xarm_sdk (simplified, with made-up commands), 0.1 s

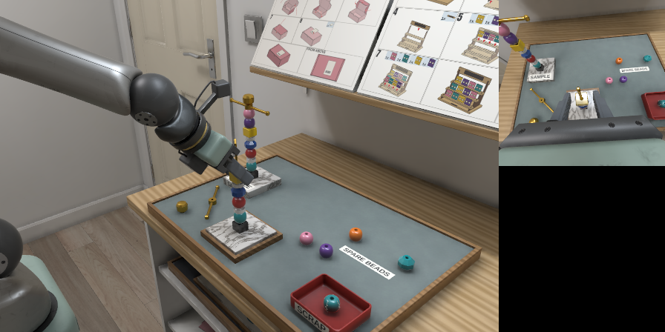R 440 -205 162, 64 -1 -77, -1 -100 0, 41. Camera 30 -779 525, 54 71 -44, 78 -62 -4
arm.set_servo_cartesian([440.5, -205.4, 162.3, 179.7, -39.9, -0.2])
arm.set_gripper_position(320)

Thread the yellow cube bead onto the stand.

arm.set_servo_cartesian([440.6, -205.3, 162.8, 179.7, -39.9, -0.3])
arm.set_gripper_position(332)
